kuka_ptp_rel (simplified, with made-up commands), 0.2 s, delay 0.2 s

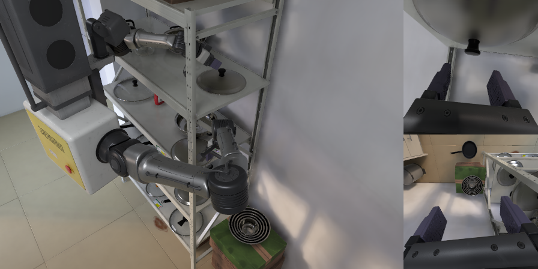R joints -11 105 7 133 98 -77 45, 337 -394 639, 0 0 -100, 0 100 0, 94. L joints 113 4 -88 80 -112 69 -118, 605 -133 882, 72 -30 -62, 38 92 0, 64. Torso joints 667. Base. Camera -324 -844 1484, 58 48 -66, 65 -76 1

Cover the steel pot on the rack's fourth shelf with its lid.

L: PTP_REL {A1 -2.00, A2 -1.78, A3 -1.05, A4 -4.06, A5 -1.03, A6 -2.33, A7 -1.66}
